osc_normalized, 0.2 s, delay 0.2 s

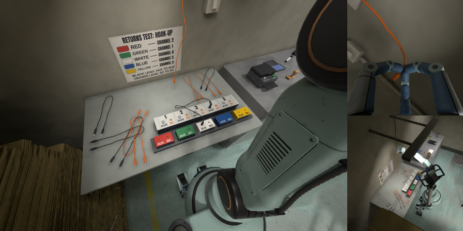R 646 -80 1511, 97 5 -25, 23 24 94, 2, tips 0 -14 132, 8 3 132, -4 2 133. Base. Camera 39 188 1503, 51 -17 -85, -31 -95 0

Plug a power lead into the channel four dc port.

[0.004, -0.005, 0.255, 0.033, -0.155, -0.014, 0.99, 0.000, 0.000, 0.000, 0.000, 0.000, 0.000, 0.000, 0.000, 0.000, 0.000, 0.000, 0.000]
